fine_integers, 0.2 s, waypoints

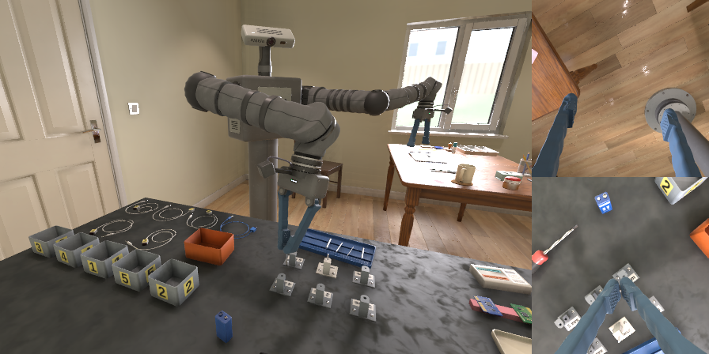R 680 -364 113, 3 -26 -97, -99 -12 0, 1. L 441 615 205, 0 0 -100, 0 -100 0, 124. Camera 1030 -643 407, -80 51 -30, 54 84 0
67962,-36401,11280,22100,-19612,2919,119,44096,61458,20455,-31412,4,-10,12400

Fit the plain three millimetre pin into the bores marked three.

72352,-27195,11785,24791,-16480,3201,43,44093,61479,20419,-31414,4,2,12400
